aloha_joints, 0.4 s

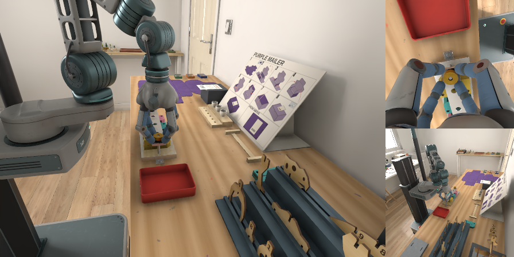R joints -17 54 -11 140 0 51 -162, 402 -90 880, 0 0 -100, -57 82 0, 34, tips 0 -26 157, 27 0 158, 0 27 157, -27 0 158. Torso joints 519. Base. Camera 357 -639 1186, 23 86 -46, 97 -23 5
[-0.299, 0.948, -0.190, 2.446, -0.001, 0.886, -2.823, 0.21, 0.000, -0.026, 0.157, 0.027, 0.000, 0.158, 0.000, 0.027, 0.157, -0.027, 0.000, 0.158, 0.519, 0.000, 0.000, 0.000]

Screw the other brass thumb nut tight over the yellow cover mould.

[-0.194, 0.793, -0.243, 2.493, -0.001, 0.891, -3.007, 0.21, 0.000, -0.026, 0.157, 0.026, 0.000, 0.158, 0.000, 0.026, 0.157, -0.026, 0.000, 0.157, 0.519, 0.000, 0.000, 0.000]
